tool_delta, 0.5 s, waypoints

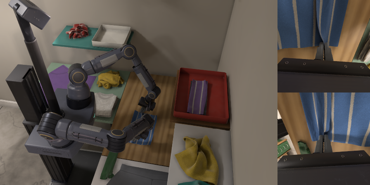R -60 1379 980, -38 92 8, 90 39 -20, 2. L -7 1379 1217, -38 92 8, -90 -39 20, 2. Base. Camera 2154, -1 70 72, 100 2 0

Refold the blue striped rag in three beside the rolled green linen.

R501501498499500500516 L499499499501500500516 B500500500
